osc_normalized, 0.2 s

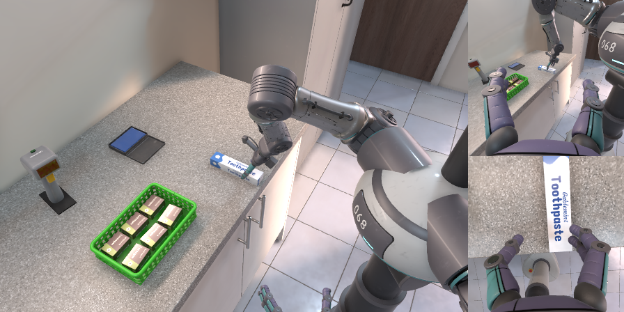R 224 -364 61, 29 -32 -90, -71 -70 2, 53, tips 0 -33 96, 8 32 97, -8 31 97. L 292 96 287, -13 -99 -7, -97 14 -21, 83, tips 0 50 96, 8 -49 97, -8 -49 97. Camera 441 301 810, -18 -68 -71, -97 24 1

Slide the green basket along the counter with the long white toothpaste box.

[-0.022, -0.092, -0.032, 0.019, -0.017, -0.011, -0.29, 0.000, 0.000, 0.000, 0.000, 0.000, 0.000, 0.000, 0.000, 0.000, 0.000, 0.000, 0.000, 0.000, 0.000, 0.000, -1.00, 0.000, 0.000, 0.000, 0.000, 0.000, 0.000, 0.000, 0.000, 0.000]
